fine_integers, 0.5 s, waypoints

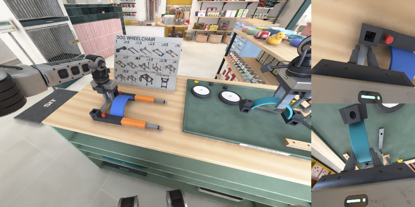R 376 -535 119, -8 -16 -98, 87 -49 1, 40. L 592 186 16, 1 0 -100, -32 -95 0, 23. Base. Head -7 43. Camera 122 -10 407, 72 -9 -69, -12 -99 0
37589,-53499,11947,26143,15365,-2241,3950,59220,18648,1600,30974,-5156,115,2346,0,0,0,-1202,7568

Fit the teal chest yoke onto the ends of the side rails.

40541,-36290,13043,30424,7199,-1569,2943,59188,18658,1606,30974,-5150,26,0,-2,2,-3,-1202,7568
